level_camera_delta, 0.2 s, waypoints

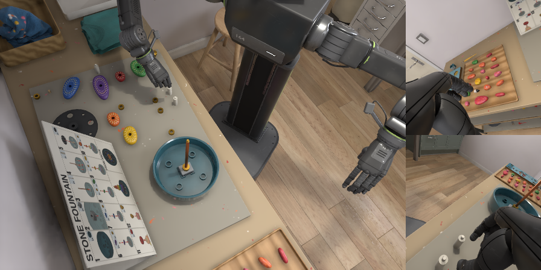R -70 951 733, 18 97 17, 61 2 -79, 19, tips 13 17 105, 12 62 106, 5 36 62, -8 34 55, -18 33 50. L 444 744 312, 0 100 0, 56 0 83, 81, tips 13 10 103, 18 -89 104, 3 -90 105, -11 -90 102, -24 -88 86. Base. Camera 1068, 6 88 48, 100 -7 0

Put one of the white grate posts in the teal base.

R476510575493463505501t500499500i500500500m500500500l500500500 L500500500500500500500 B500500500
